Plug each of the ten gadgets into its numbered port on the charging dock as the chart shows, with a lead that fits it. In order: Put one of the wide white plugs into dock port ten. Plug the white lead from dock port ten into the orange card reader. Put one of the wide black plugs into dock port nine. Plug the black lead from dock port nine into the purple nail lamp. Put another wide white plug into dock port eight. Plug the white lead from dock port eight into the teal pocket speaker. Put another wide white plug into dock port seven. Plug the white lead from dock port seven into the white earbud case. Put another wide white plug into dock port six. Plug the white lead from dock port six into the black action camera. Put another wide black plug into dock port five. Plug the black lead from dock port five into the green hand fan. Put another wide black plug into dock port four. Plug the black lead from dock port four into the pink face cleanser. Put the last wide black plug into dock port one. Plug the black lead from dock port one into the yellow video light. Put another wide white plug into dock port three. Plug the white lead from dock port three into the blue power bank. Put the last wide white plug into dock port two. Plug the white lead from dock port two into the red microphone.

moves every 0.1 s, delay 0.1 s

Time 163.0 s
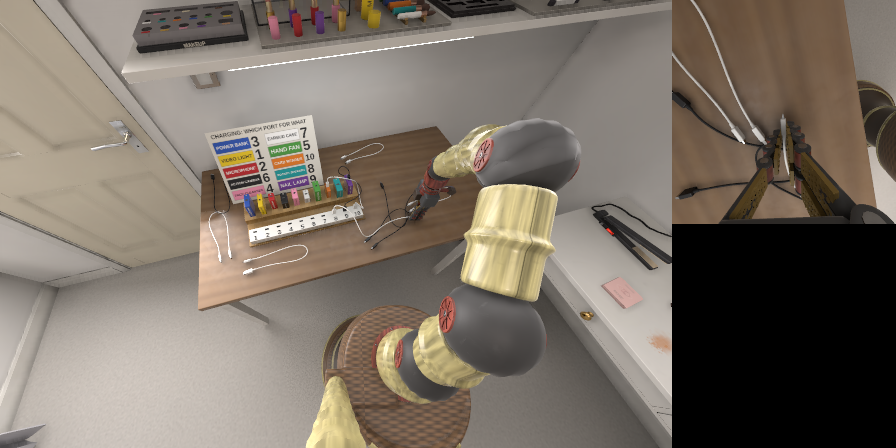C559 R584697378500600500500500400006e564555305

R487484502499529500500
R485486502499533500500
R483486502500534500500
R481486502500535500500
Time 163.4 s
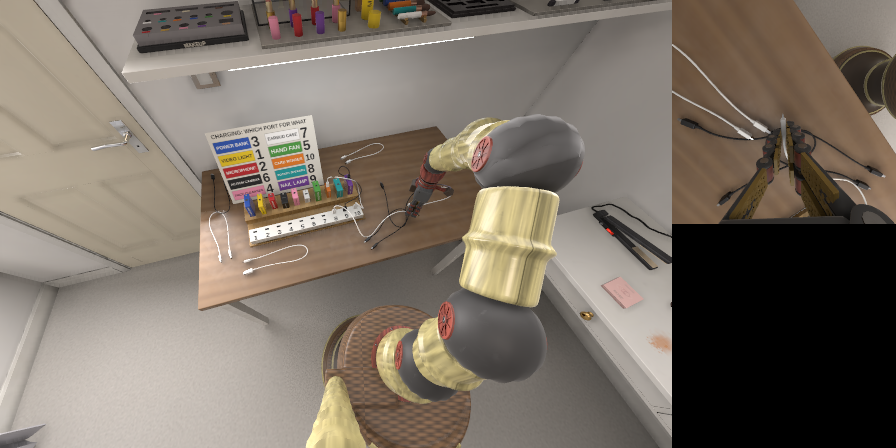C559 R578691379500600500459500409006e561552303

R481485502500535500500
R480484502500535500500
R479482502501534500500
R479481502502534501500
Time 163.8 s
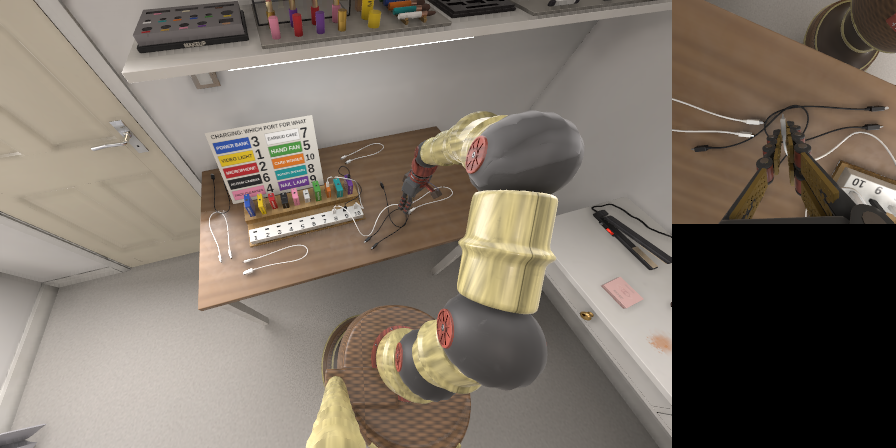C559 R570685380500600500420500441006e557549301

R479480502503534502500
R479480502504533502500
R480480503506532502500
R481481503509531501500
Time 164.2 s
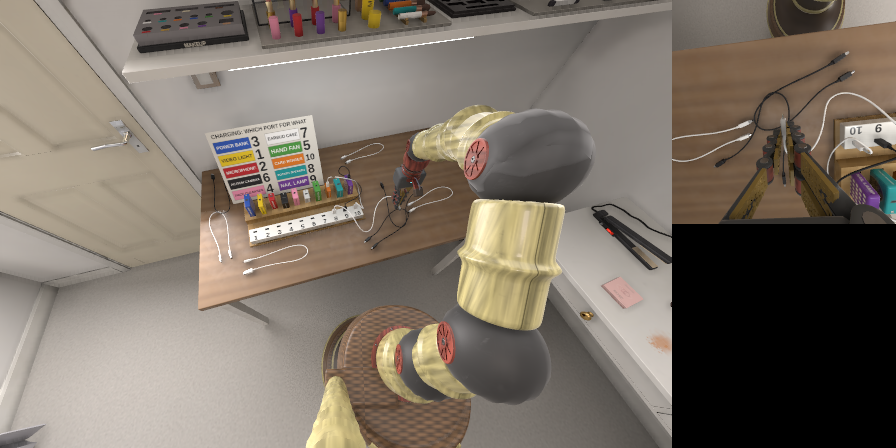C559 R561677382500600505401501486006e553545295

R482481502511530500500
R482481502512528499500
R483482502512527497500
R484484503512527496500
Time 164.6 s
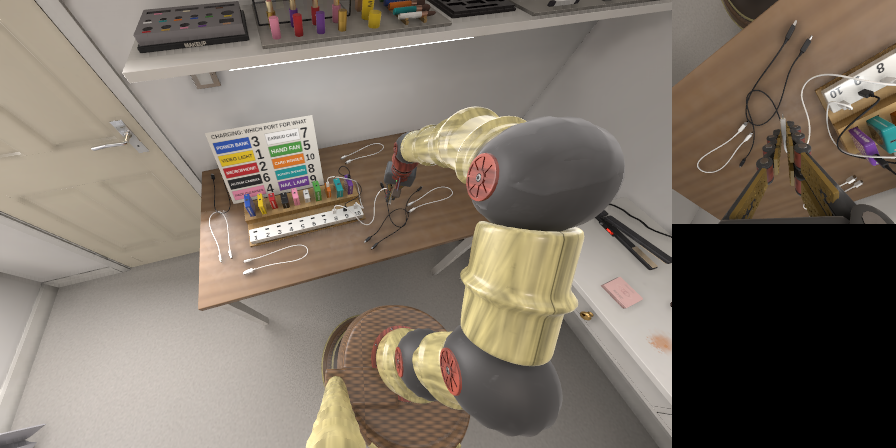C559 R553669383506598520404500528006e549540286

R485485503512527495500
R485488502512527493500
R486490502512526491500
R487495501511526490500
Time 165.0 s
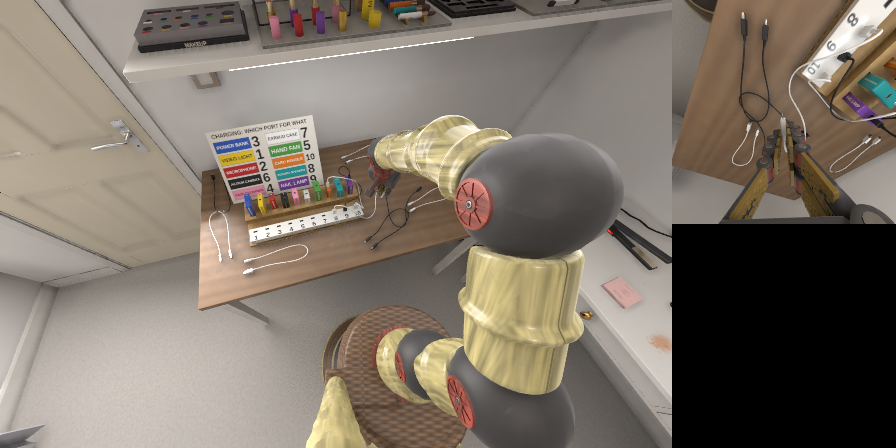C559 R546664385525592531422501563006e544540279

R487499501510527490500
R488508500508527490500
R488517500506526490500
R489528499505522492500
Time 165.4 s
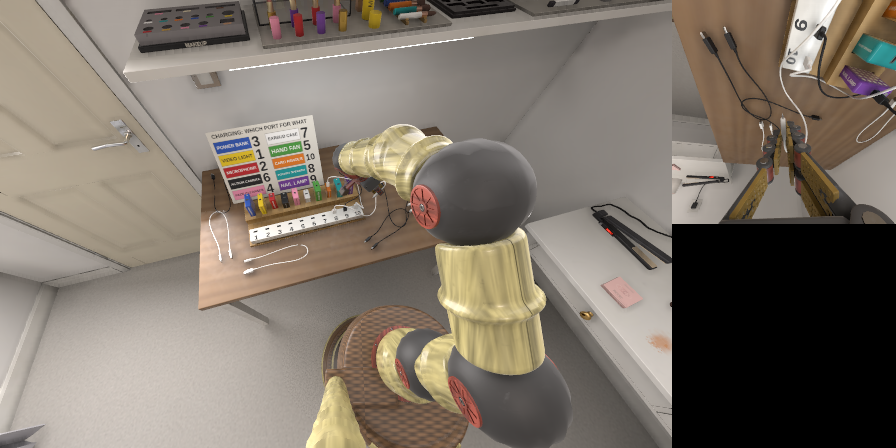C559 R540666386550582527452500588006e535546285

R491537498503517494500
R494539497502510496500
R496537497501505499500
R498530498
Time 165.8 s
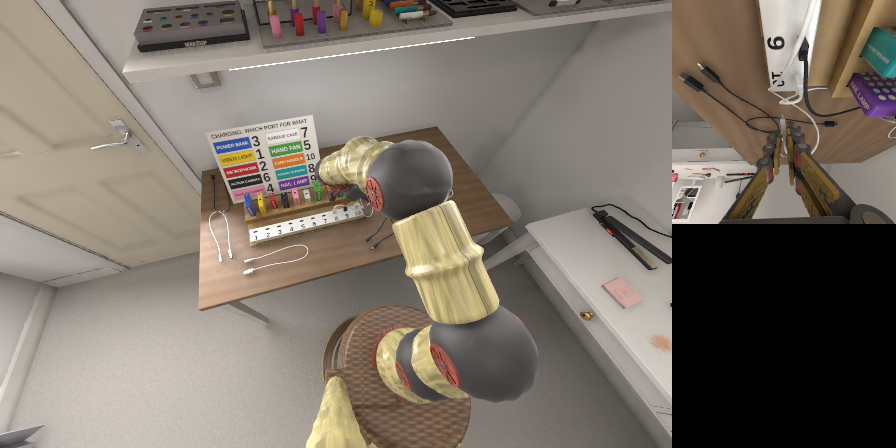C559 R537682385562576517472501596006e526558299

R499523498
R499515498
R499508499
R500503499500500500500
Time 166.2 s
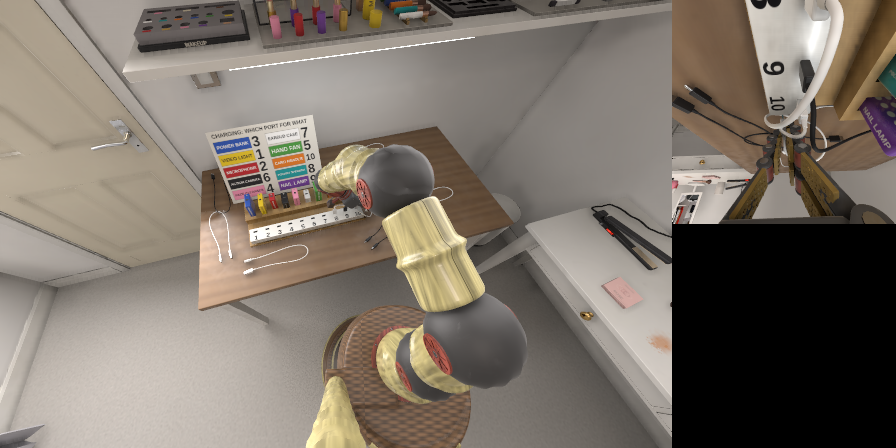C559 R536691385562577517473500596006e523563304

R501500499
hold
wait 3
R502499499
R503499499
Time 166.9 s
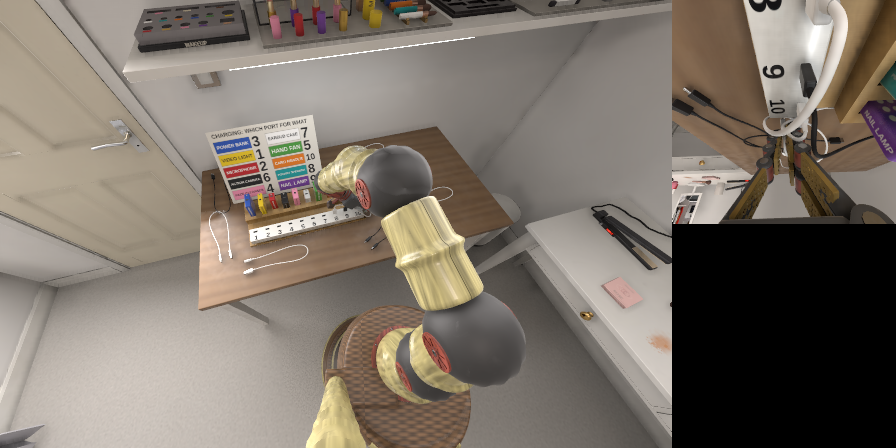C559 R536692385562577517473500596006e523564304

hold
hold
hold
R499498499500500500509
R497498498
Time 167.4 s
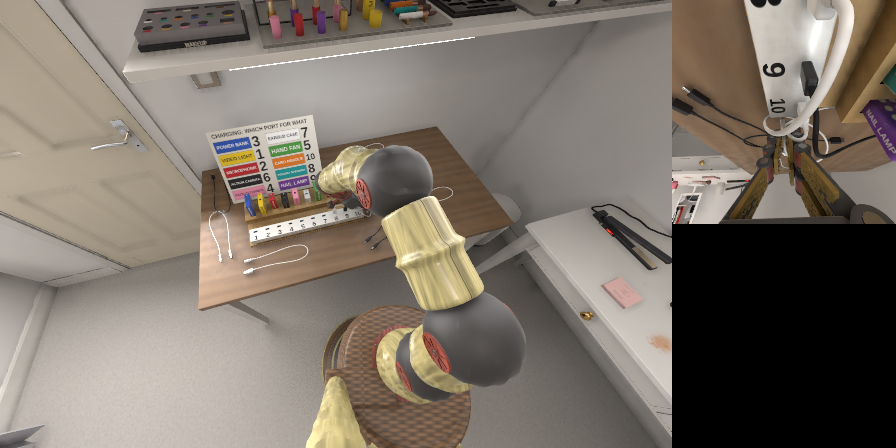C559 R536692385562577517473500596006e523564304

R495498498
R494498497500500502500
R496498498498500507500
R499497498497500512500
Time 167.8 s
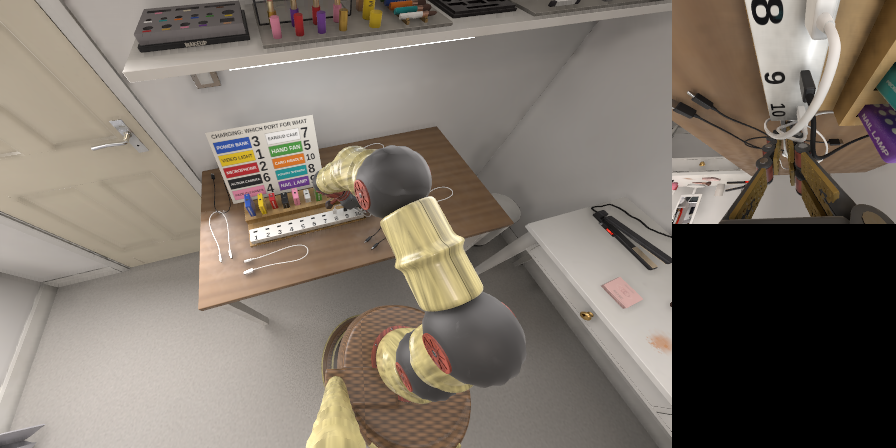C559 R534692384560578517473500596007e522564304

R500497499496500516500
R500496499495501517500
R501496499495501518500
R502497499495500518500
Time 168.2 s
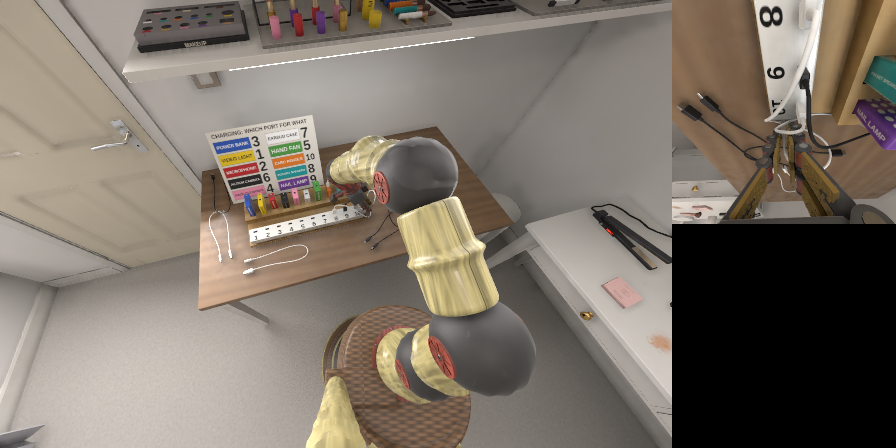C559 R534691384542590511473500596008e528559302

R502496499495500518500
R502496499495500518500
R502497499495500518500
R502498499495500518500
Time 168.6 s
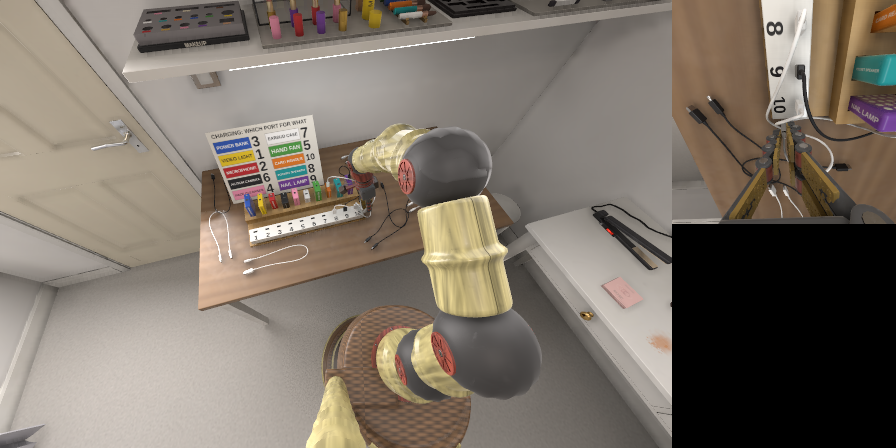C559 R534690384517598505473500596008e536555302

R501498499495500518500
R501498499495500518500
R500498499494501518500
R500498499495501518500
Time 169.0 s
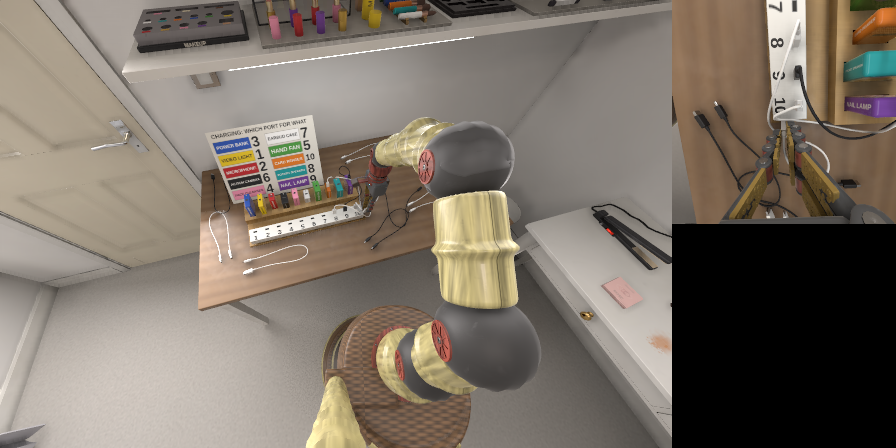C559 R534690384491600498473500596008e544554304

R501498499496500515500
R501498498497500511500
R500498498498500506500
hold
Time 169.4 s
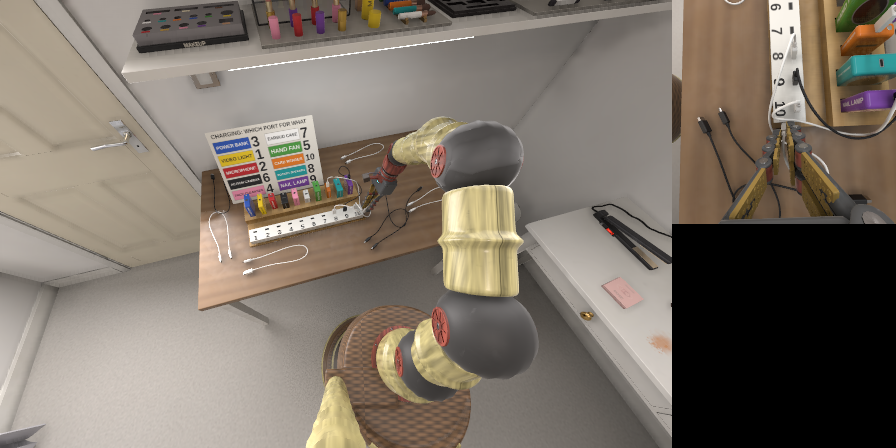C559 R534690384473596492473500596008e550557308

hold
R500498499500500500490
hold
hold
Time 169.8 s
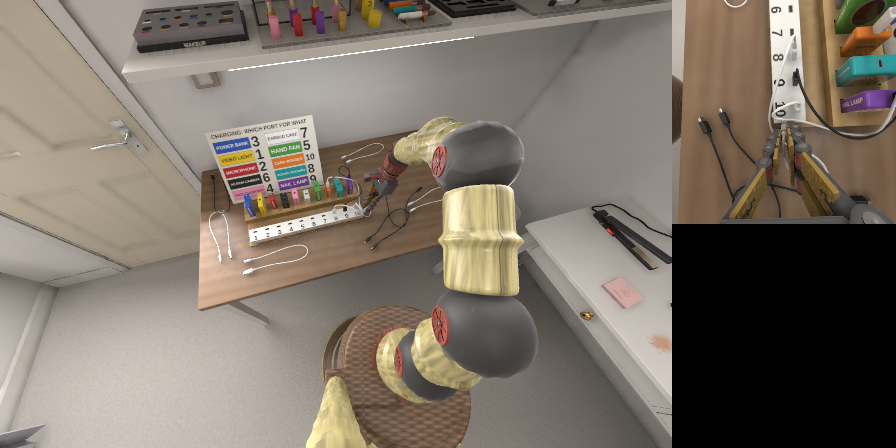C559 R534690384472596492473500596007e550557308

hold
hold
hold
hold
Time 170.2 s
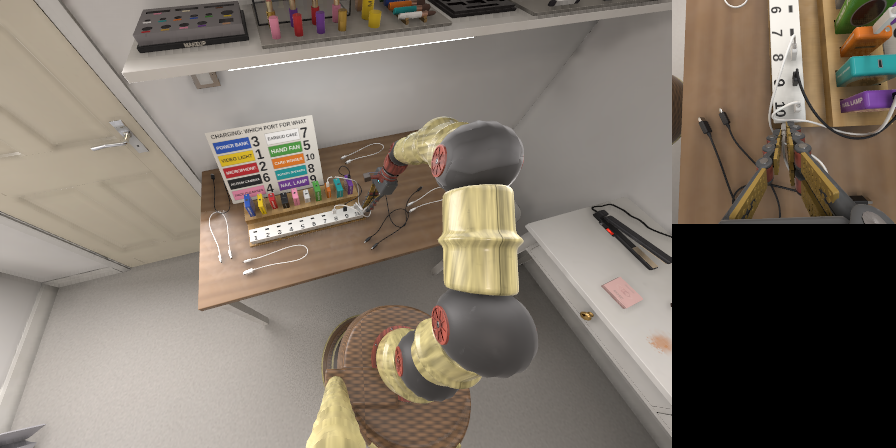C559 R534690384472596492473500596007e550557308

R503497499
R506495500
R508491501
R508488502
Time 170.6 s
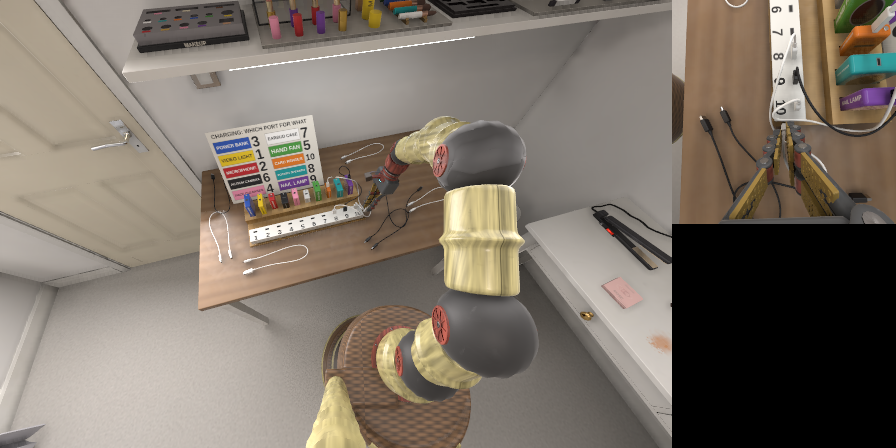C559 R536689384472596492473500596006e551557308

R507488501
R505490500
R502494500
Re499505500
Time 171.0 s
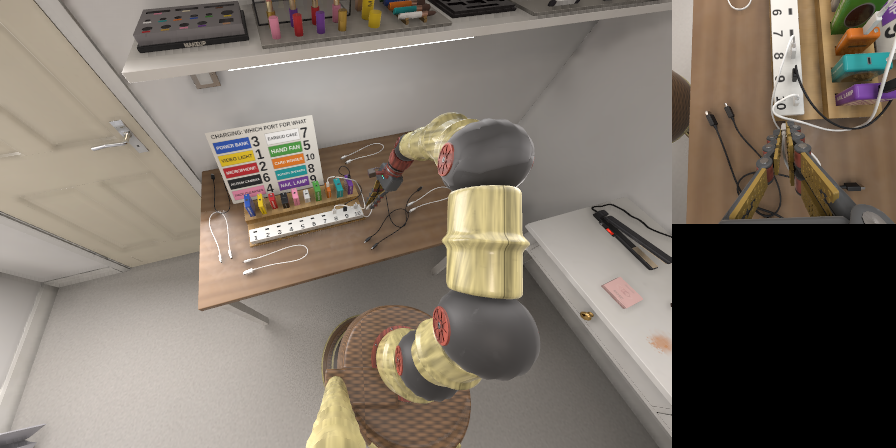C559 R538685385472596492473500596006e552556307

hold
hold
R501491499
R500482499
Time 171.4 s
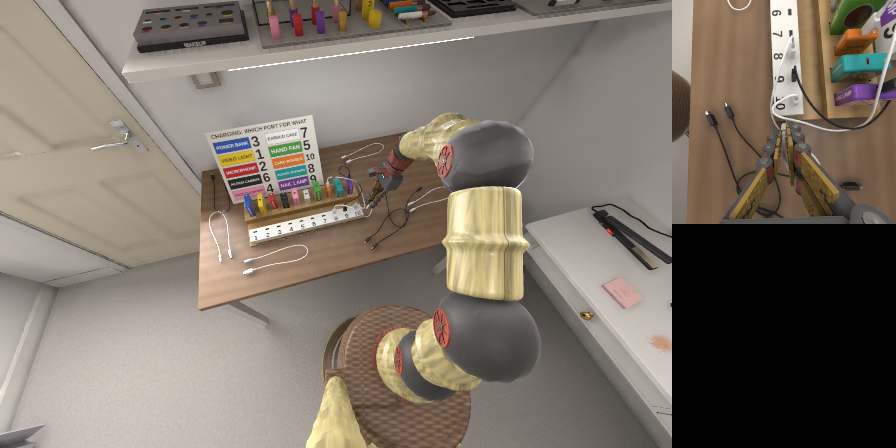C559 R538685385472596492473500596006e552556307

R500468500500496500500
R498458500500492499500
R497452502501485498500
R495454503501478497500
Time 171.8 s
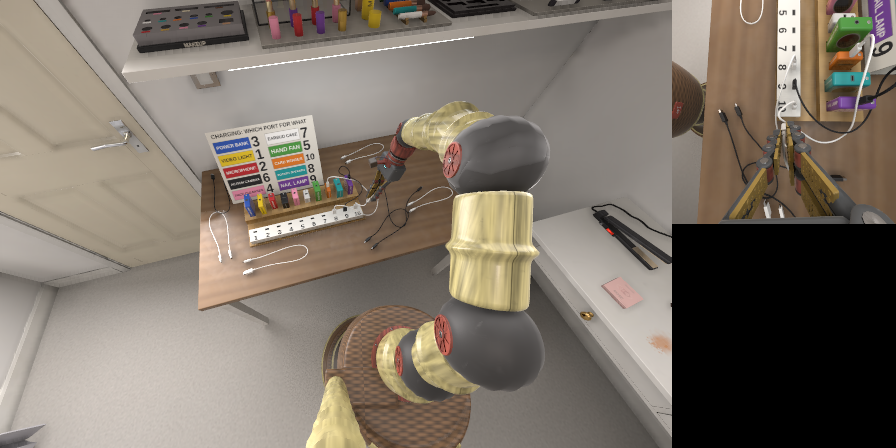C559 R537671386473596491466500594006e551551302

R493460505502473496500
R492466506503470495500
R490471507504468495500
R489475507505467495500
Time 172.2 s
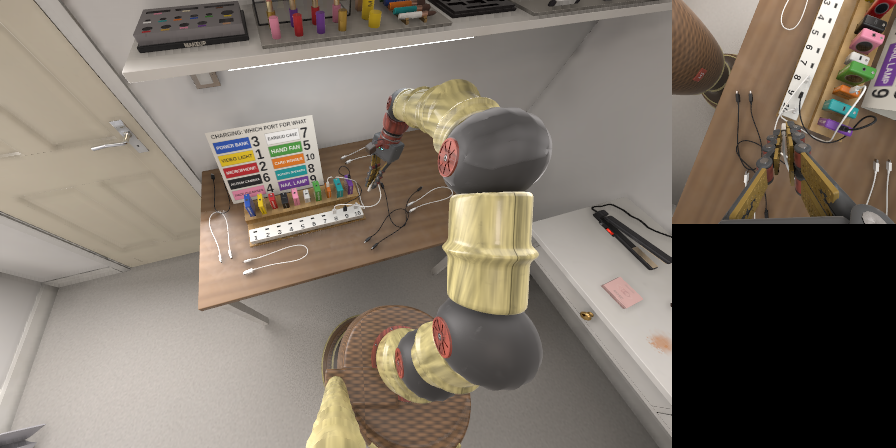C559 R534655388485598486431500573006e547547300

R489480507506467496500
R488483508507467497500
R488486509507467498500
R487488509506467499500
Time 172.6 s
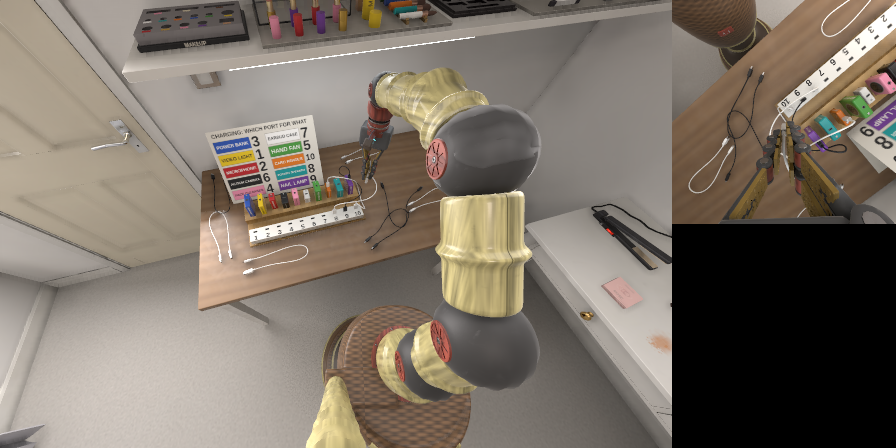C559 R529647392497600491405500532006e543546299

R486491509505466500500
R486493509505466500500
R486496509505466501500
R486497509504465502500
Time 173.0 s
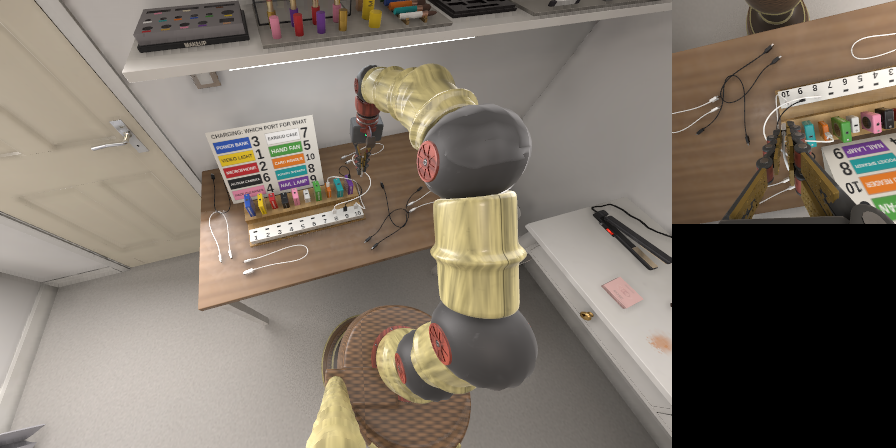C559 R523645396500600498402500482006e540545298

R485499509503465502500
R485502509503465502500
R485505509502465502500
R485506508502465502500
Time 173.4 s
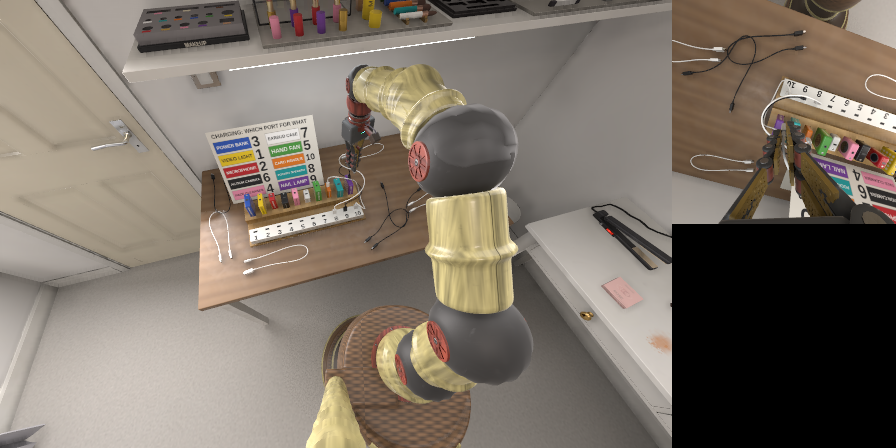C559 R516645400498600502423500436006e538546299

R486508508502465502500
R486510507502465503500
R486513507501465503500
R487514507501466503500
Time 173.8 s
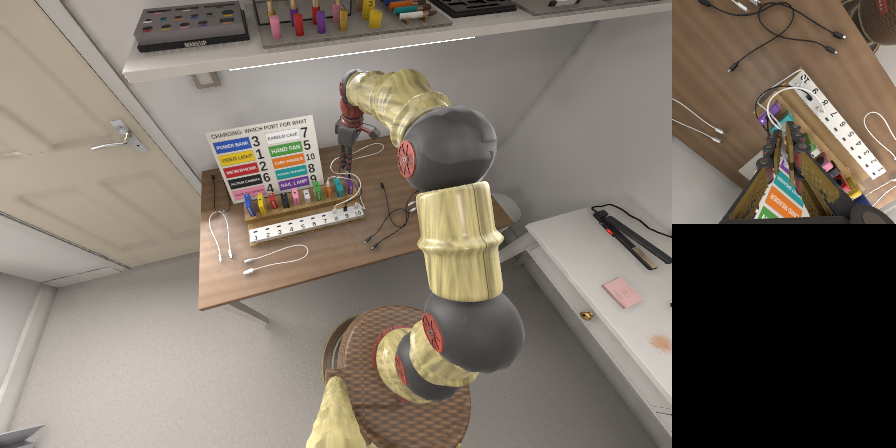C559 R509650404494600502465500406006e536549304

R488516506501468503500
R490517505501470503500
R491516503500475502500
R493515501500481501500
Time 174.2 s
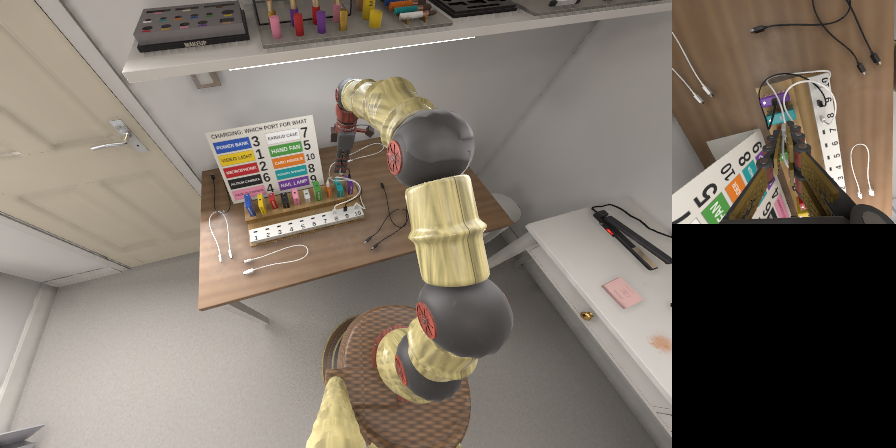C559 R504658407490600499511500401006e534554309

R495512500501489501500
R496509499500495501500
R498505499500498500500
R499502500
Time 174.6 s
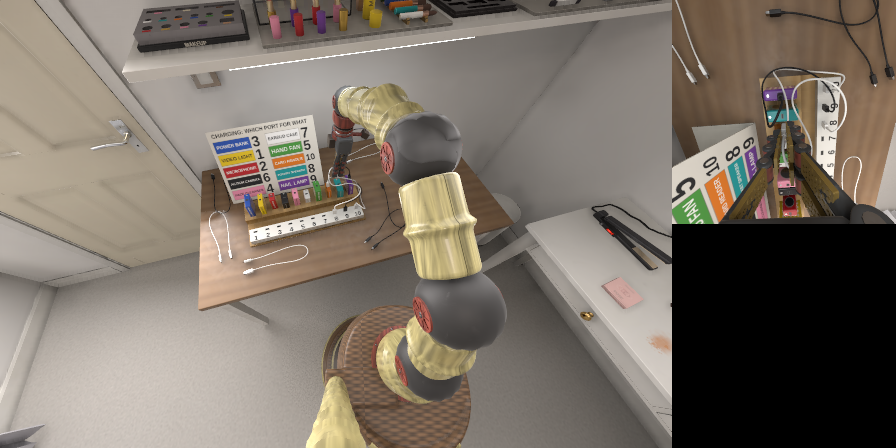C559 R502663407490599497525500403006e532557313

hold
Re500508502
hold
hold
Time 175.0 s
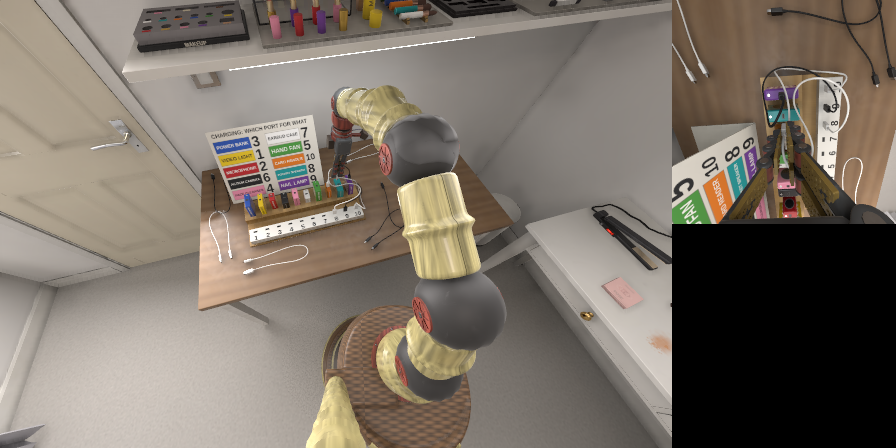C559 R501664407490599497525500403006e532558313

hold
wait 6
R503502499
R505507499
R505511500
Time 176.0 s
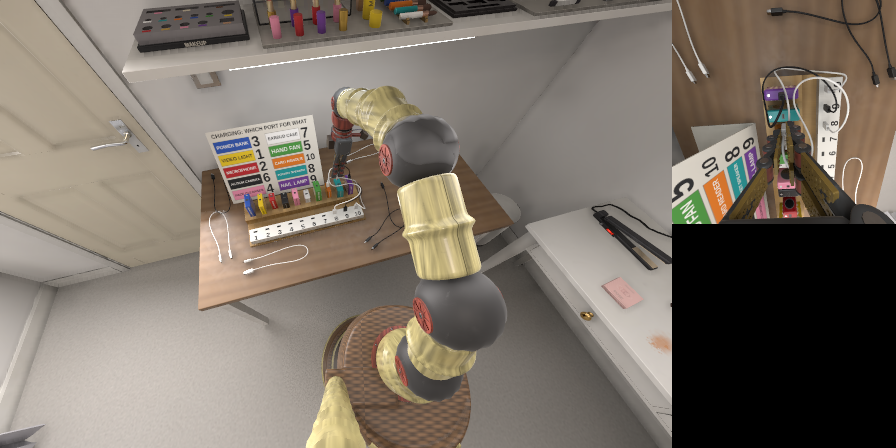C559 R502664408490599497525500403006e532558313

R504511500
R503511500
R502509499
R501507499
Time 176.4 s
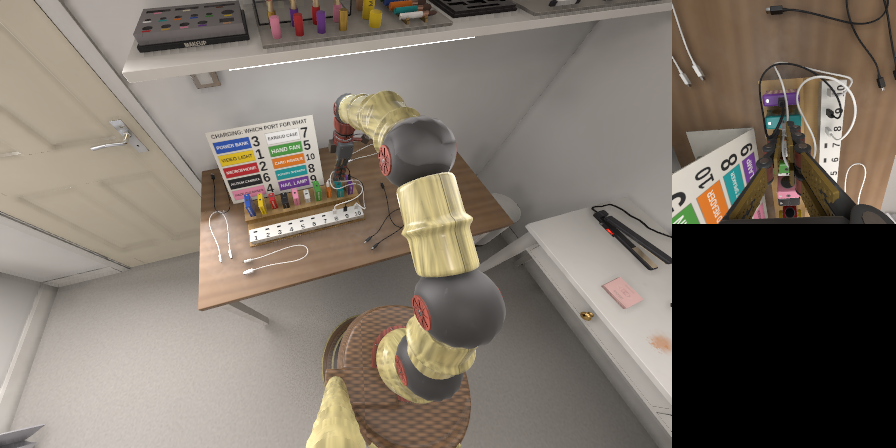C559 R503669408490599497525500403006e532560315

R500504498
R499503498
R499502499
R499502498
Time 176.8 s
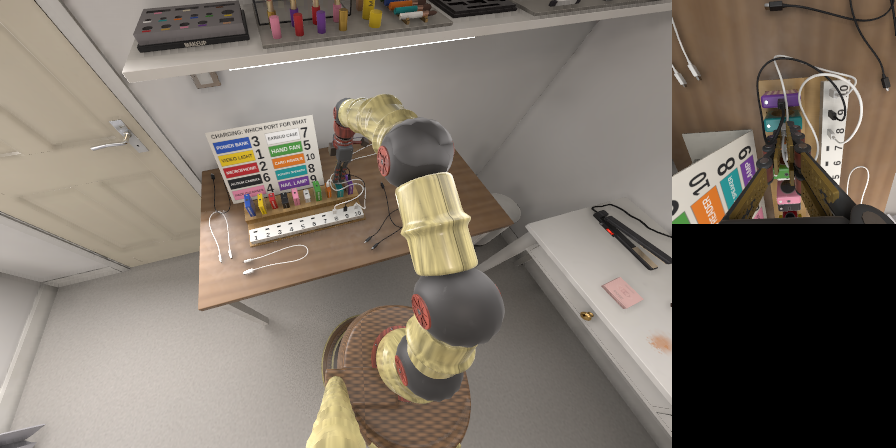C559 R503672408490599497525500403006e532561315

R499503498
R500506498500498500500
R501508499500496500500
R501511499500501500500
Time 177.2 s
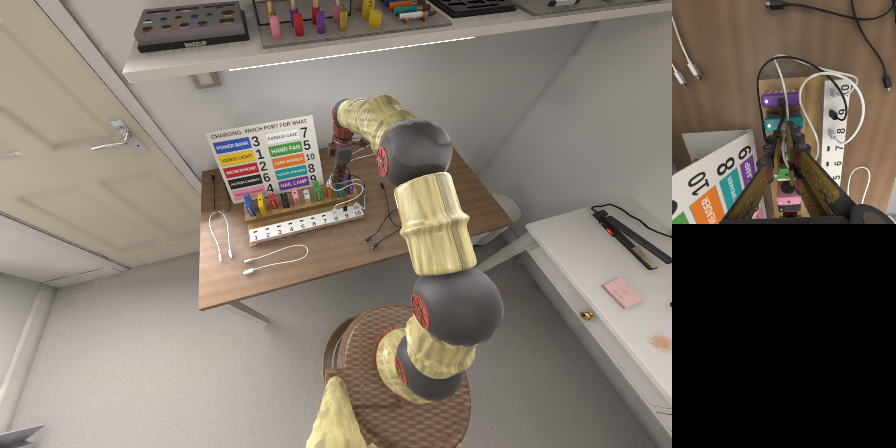C559 R502673408491600498526500403006e531561316

R501513499500507500500
R501512499500504500500
R501510498500499500500
R501510498500497500500
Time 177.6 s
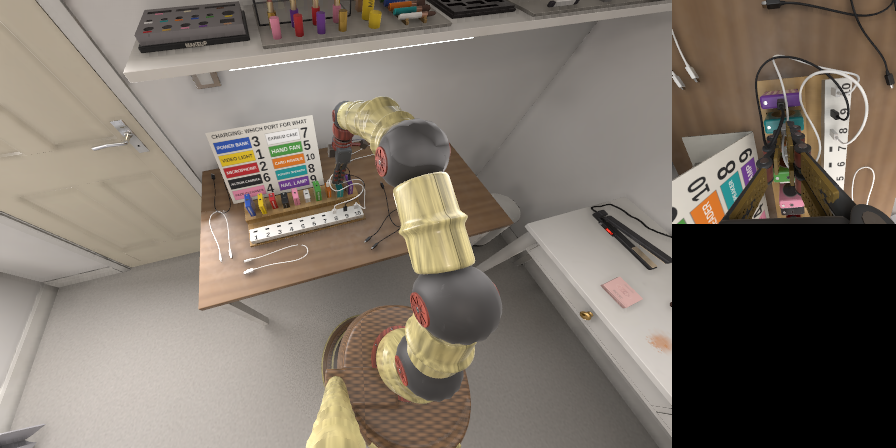C559 R502674409491600498523500403006e531562318

hold
hold
R501509498
R501507498
R501505498
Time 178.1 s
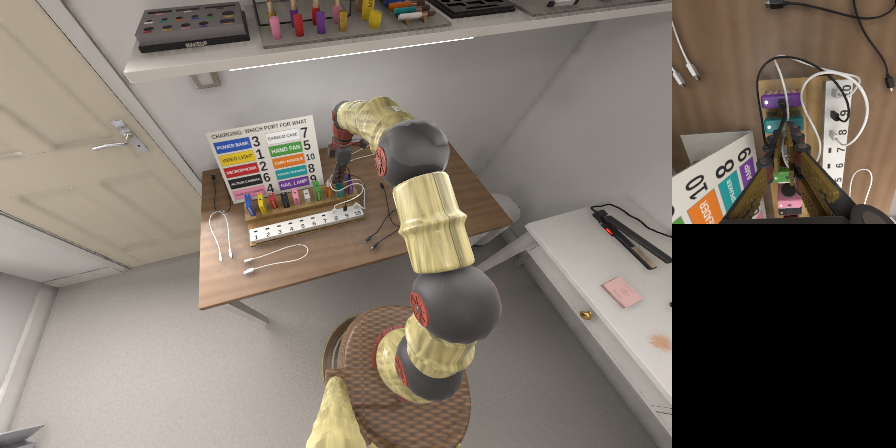C559 R502674409491600498525500403006e531562318

R501502498
R501499498
R501496498
R501495498
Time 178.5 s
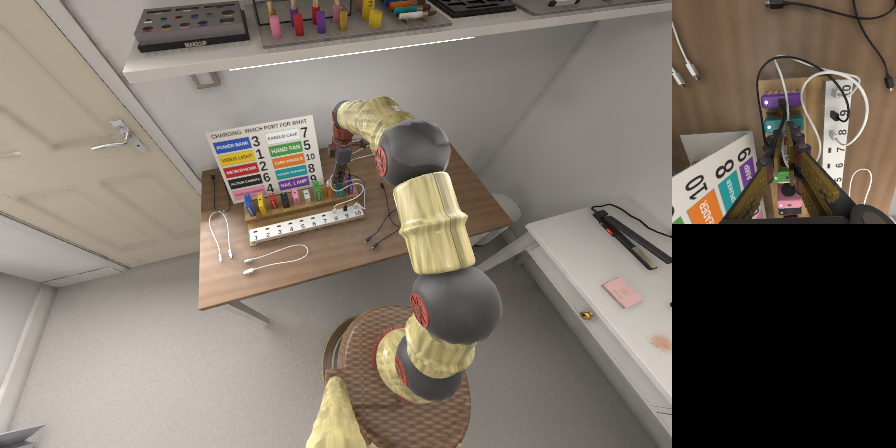C559 R502674409491600498525500403006e531562317

R501494498
hold
R501496499
hold
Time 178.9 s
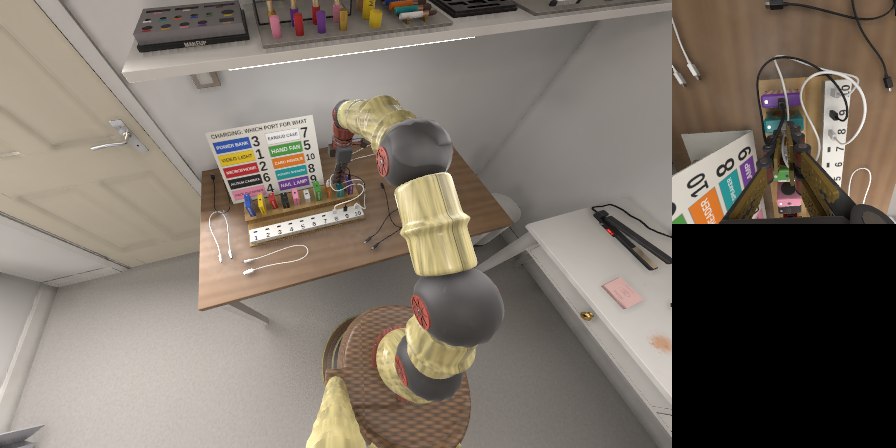C559 R502673408491600498525500403006e532561315

hold
hold
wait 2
R501497498
hold
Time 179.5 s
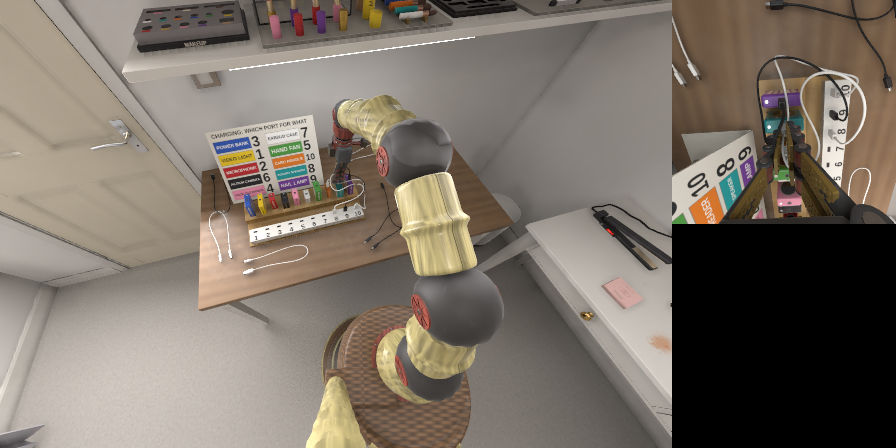C559 R502673408491600498525500403006e532561315

hold
hold
R501500499
R501502499499500501520
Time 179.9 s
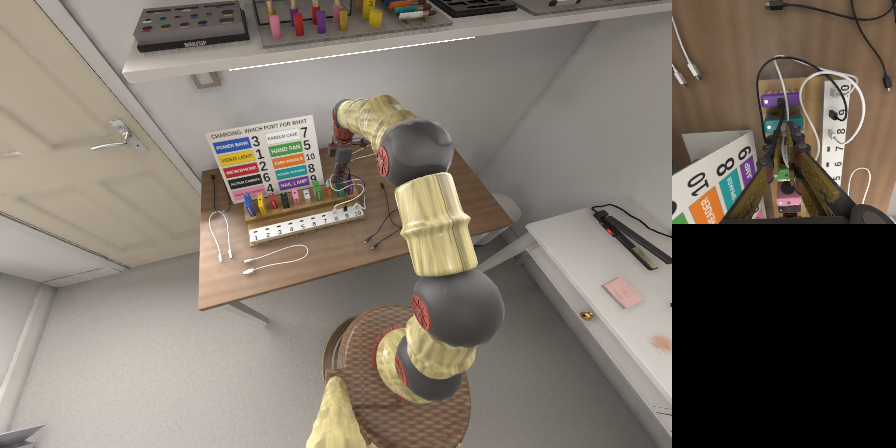C559 R502673408491600498525500403006e532561315

hold
R501499499500500500500
R501498498
hold
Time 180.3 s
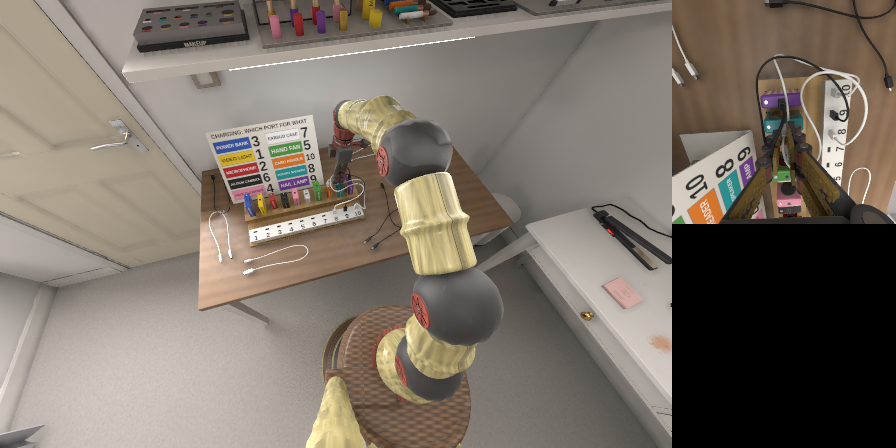C559 R502674408490599497525500403011e532561316

hold
R502499500
R505496500
R508492501
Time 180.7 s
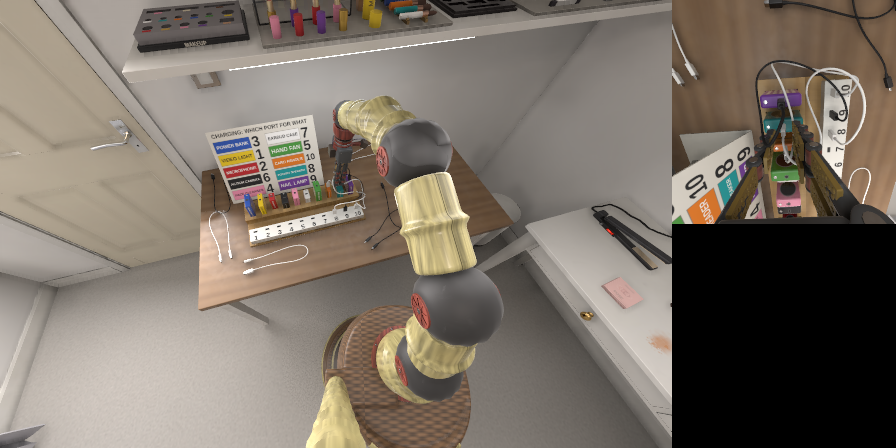C559 R502674408490599497525500403026e532561316

R510485501
R511481501
R509482501
R506487501
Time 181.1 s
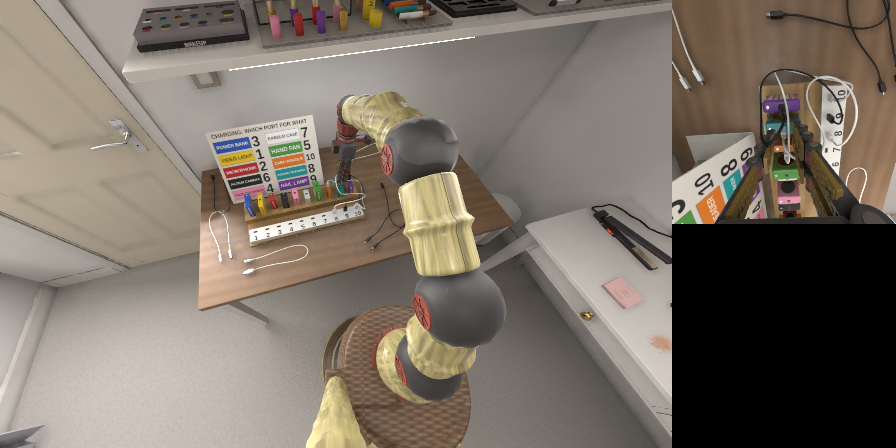C559 R506669409490599497525500403027e533560315

R503492500
R501496499
hold
hold
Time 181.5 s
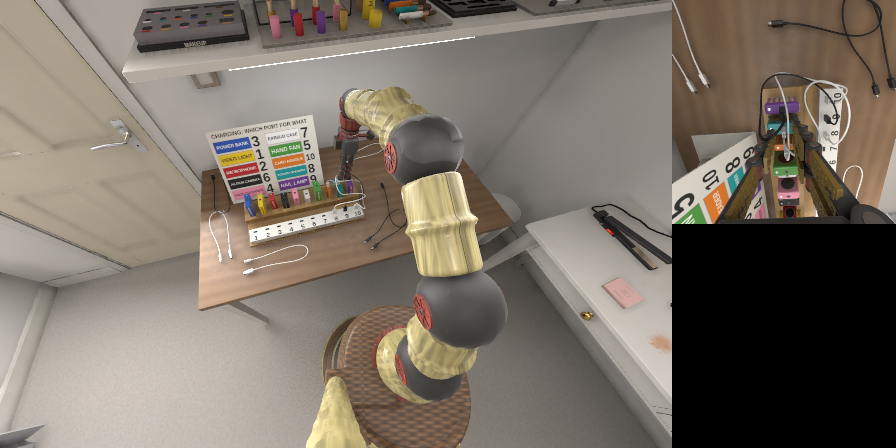C559 R507666409490600497525500403027e534559314

R501493498
R502487497500501500500
R504476493500505500500
R506469487500509500500
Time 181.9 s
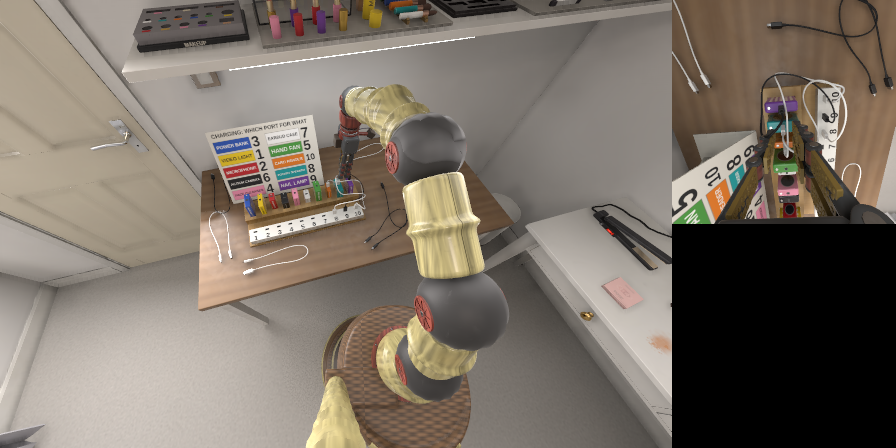C559 R507663408491600497524500403027e534558313

R510467480501516499500
R514472475500523498500
R519480472500529498500
R522489472499531498500
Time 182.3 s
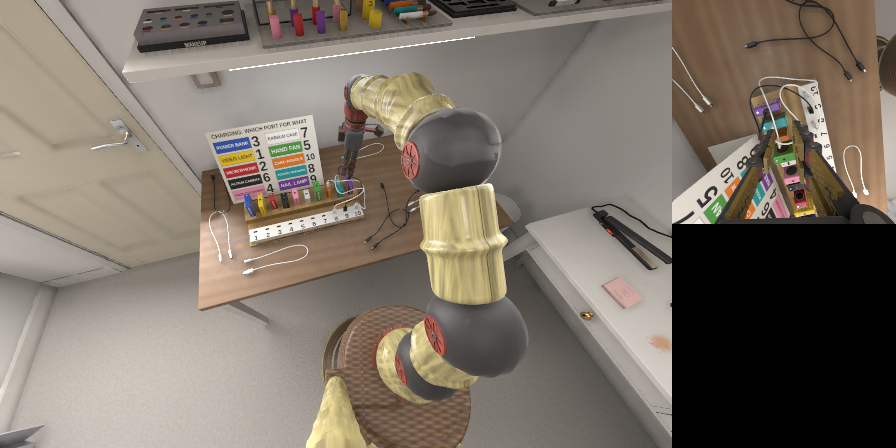C559 R512651400492600501497501400027e537549303

R525496472499531497500
R528500474498531497500
R529503475498531498500
R531506477498531498500
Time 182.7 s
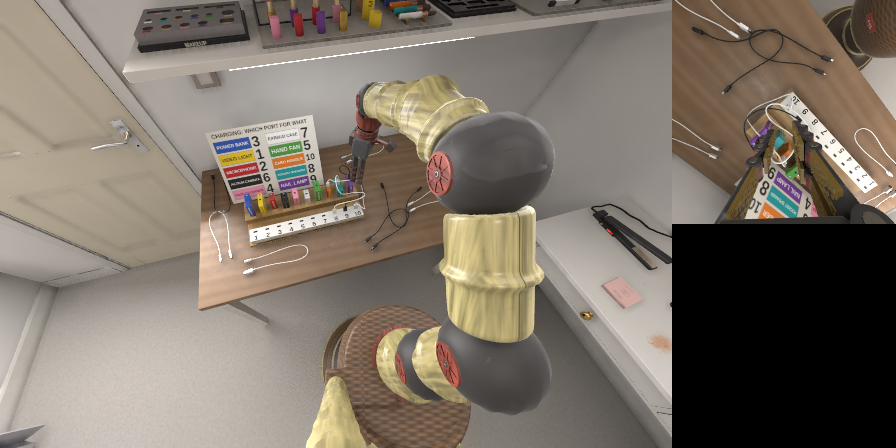C559 R522650389496600503453500412027e541543292

R533508480498531498500
R534509483498531498500
R535511484498531498500
R535512486499531499500
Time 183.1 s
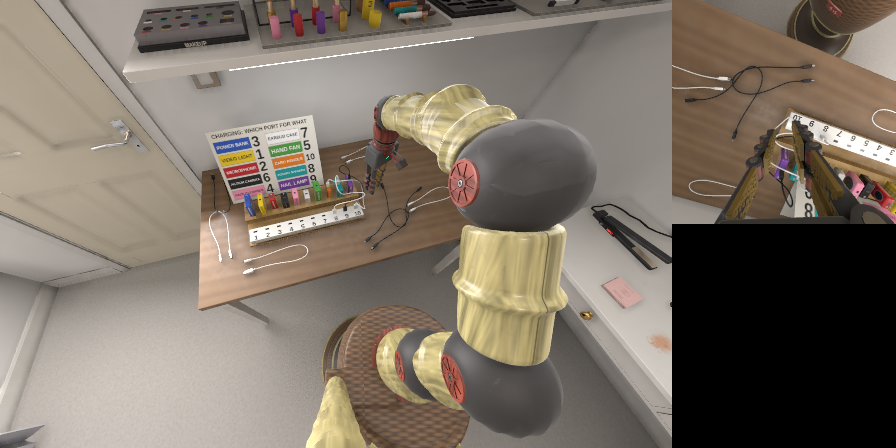C559 R536654382499600501418499442027e545541286

R536512490499531499500
R537512492499531499500
R537513495499531499500
R537514498500531499500
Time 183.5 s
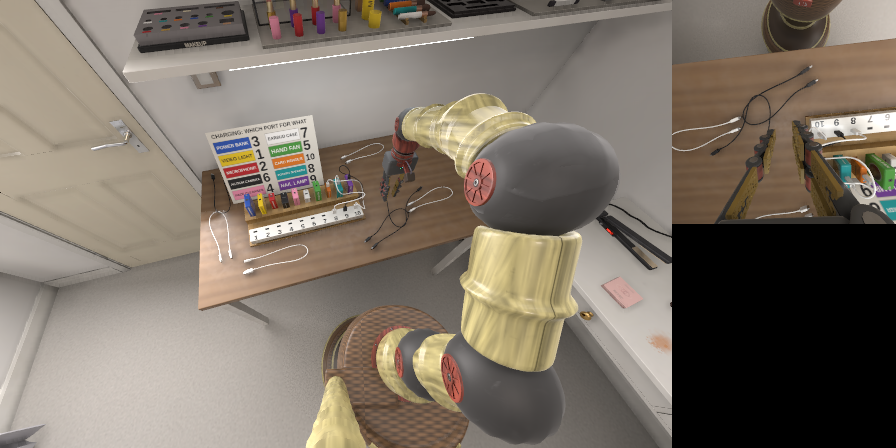C559 R551660378499600500401499485027e549541285

R537514500500531499500
R537514503500531500500
R537513506500531500500
R536514509500530499500
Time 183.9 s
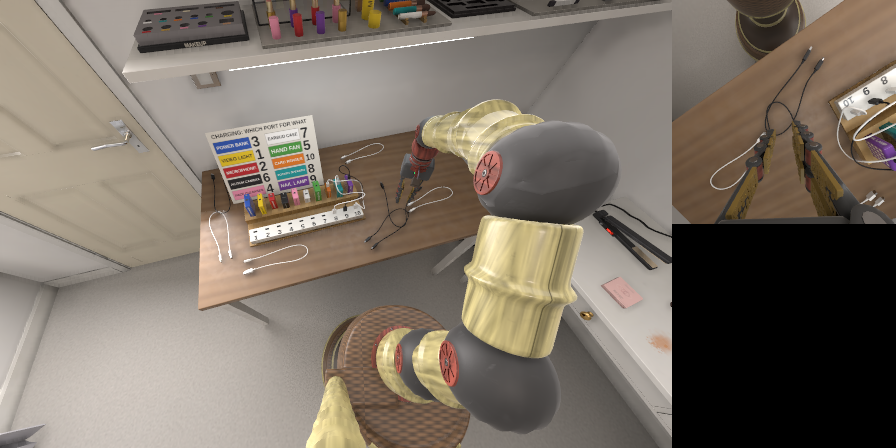C559 R566667379499600500405499531027e554544289

R534513512501530499500
R532514513501530499500
R530513515500528499500
R526513515500525499500
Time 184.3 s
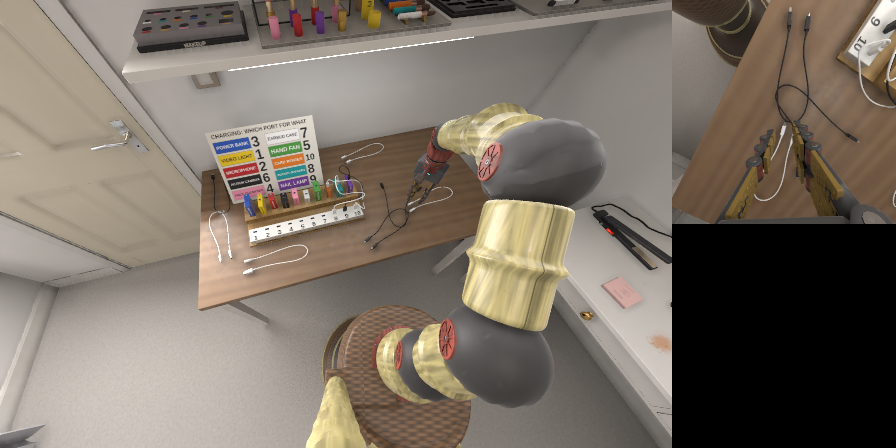C559 R581673384499600500427500569027e560548296

R519513513501519499500
R513512510501513499500
R507507506
R503504502
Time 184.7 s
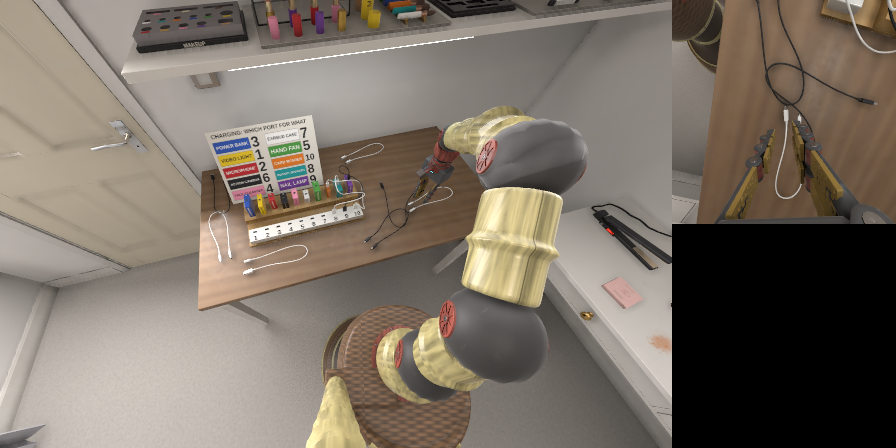C559 R588679390499600499447500585027e564553303

R501501500
hold
R500498500500501500500
Re499507500
